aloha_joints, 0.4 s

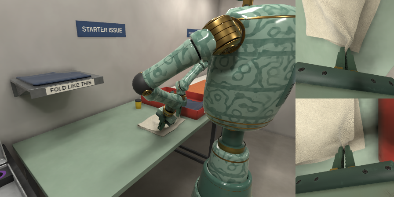R joints 69 23 -116 89 77 -65 99, 389 -114 56, 8 1 -100, 0 -100 -1, 5. L joints 57 28 -112 102 42 -78 35, 370 113 53, 42 0 -91, -91 -1 -42, 3. Torso joints 480. Base. Camera -193 850 554, 63 -70 -32, -75 -67 -1
[0.997, 0.486, -1.953, 1.773, 0.740, -1.370, 0.604, 0.03, 1.198, 0.405, -2.021, 1.557, 1.348, -1.143, 1.735, 0.05, 0.480, 0.000, 0.000, 0.000]

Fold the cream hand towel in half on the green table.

[0.924, 0.482, -1.969, 1.768, 0.586, -1.410, 0.696, 0.01, 1.165, 0.391, -2.022, 1.516, 1.372, -1.125, 1.695, 0.06, 0.480, 0.000, 0.000, 0.000]
